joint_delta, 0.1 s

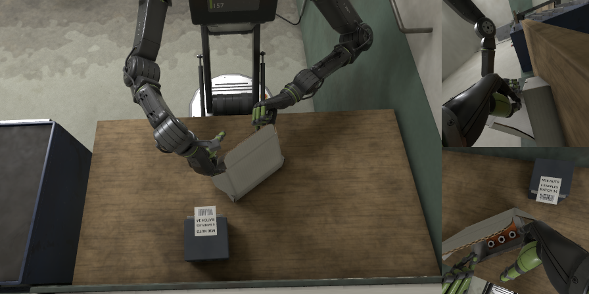R joints 68 13 -40 61 66 -100 55, 563 -48 963, -55 52 -65, 76 -2 -65, 70, tips 15 -11 123, 15 104 124, 6 44 74, -10 40 66, -21 39 59. L joints 19 44 -40 120 53 -15 -76, 490 68 933, 93 -26 -27, 19 95 -25, 0, tips 14 -39 124, 17 -50 125, 6 -44 68, -10 -41 61, -21 -40 55. Torso joints 395. Base. Camera 888 -31 1774, -39 -3 -92, 2 100 -4

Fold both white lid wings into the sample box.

R501497499484506505515500t500501501i500501500m500500500r500500500l500500500 Lt501495498i501503499m500500500r500500500l500500500
